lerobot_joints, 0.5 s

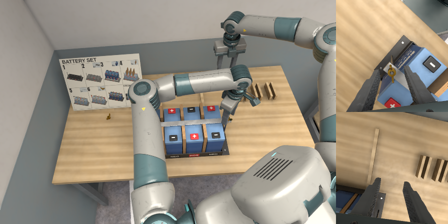R joints 113 24 -122 75 -63 76 49, 719 -195 248, 0 0 -100, -12 -99 0, 50. L joints 92 0 -88 98 92 -92 -44, 488 -132 202, -1 0 -100, -62 78 0, 53. Torso joints 677. Base. Camera 14 195 1072, 55 -7 -84, -22 -97 -6
{"right_j1.pos": 113.4, "right_j2.pos": 24.2, "right_j3.pos": -121.7, "right_j4.pos": 75.0, "right_j5.pos": -63.5, "right_j6.pos": 76.1, "right_j7.pos": 48.7, "right_grip.pos": 39, "left_j1.pos": 92.0, "left_j2.pos": 0.1, "left_j3.pos": -87.6, "left_j4.pos": 98.0, "left_j5.pos": 92.5, "left_j6.pos": -91.9, "left_j7.pos": -43.7, "left_grip.pos": 41, "t1.pos": 677.2, "forward.pos": 0.0, "left.pos": 0.0, "turn_left.pos": 0.0}

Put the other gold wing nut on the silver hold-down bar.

{"right_j1.pos": 113.3, "right_j2.pos": 24.3, "right_j3.pos": -121.6, "right_j4.pos": 75.5, "right_j5.pos": -63.5, "right_j6.pos": 76.1, "right_j7.pos": 48.6, "right_grip.pos": 39, "left_j1.pos": 96.4, "left_j2.pos": 7.9, "left_j3.pos": -84.4, "left_j4.pos": 99.9, "left_j5.pos": 97.5, "left_j6.pos": -95.0, "left_j7.pos": -37.7, "left_grip.pos": 41, "t1.pos": 677.8, "forward.pos": 0.0, "left.pos": -0.1, "turn_left.pos": 0.0}
